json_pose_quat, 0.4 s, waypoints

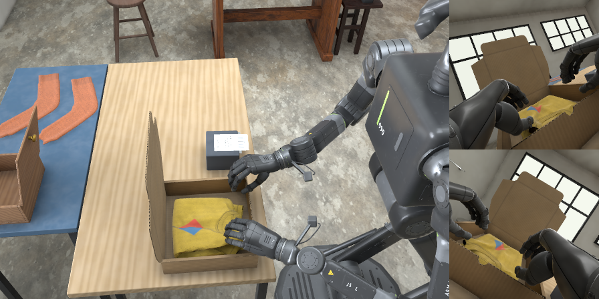R 415 -83 97, 61 23 -75, 76 10 65, 27, tips 15 26 124, 21 67 125, 4 67 125, -13 68 121, -28 70 109. L 433 56 90, 56 -51 -65, -67 17 -72, 26, tips 15 -26 124, 21 -67 125, 4 -68 125, -12 -68 122, -28 -70 109. Base. Camera 509 689 1088, -4 -69 -73, -100 7 0
{"right": {"position": [0.415, -0.083, 0.097], "rotation": [0.173, 0.597, 0.721, 0.306], "gripper": 0.027, "thumb": [0.015, 0.026, 0.124], "index": [0.021, 0.067, 0.125], "middle": [0.004, 0.067, 0.125], "ring": [-0.013, 0.068, 0.121], "little": [-0.028, 0.070, 0.109]}, "left": {"position": [0.433, 0.056, 0.090], "rotation": [0.103, -0.501, 0.757, -0.407], "gripper": 0.026, "thumb": [0.015, -0.026, 0.124], "index": [0.021, -0.067, 0.125], "middle": [0.004, -0.068, 0.125], "ring": [-0.012, -0.068, 0.122], "little": [-0.028, -0.070, 0.109]}, "base": [0.000, 0.000, 0.000]}

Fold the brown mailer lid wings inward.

{"right": {"position": [0.383, -0.102, 0.146], "rotation": [0.173, 0.597, 0.721, 0.305], "gripper": 0.026, "index": [0.021, 0.068, 0.125], "middle": [0.004, 0.068, 0.125], "ring": [-0.012, 0.068, 0.122], "little": [-0.027, 0.070, 0.109]}, "left": {"position": [0.387, 0.075, 0.144], "thumb": [0.016, -0.026, 0.124], "index": [0.021, -0.068, 0.126], "ring": [-0.013, -0.068, 0.121], "little": [-0.028, -0.069, 0.110]}}
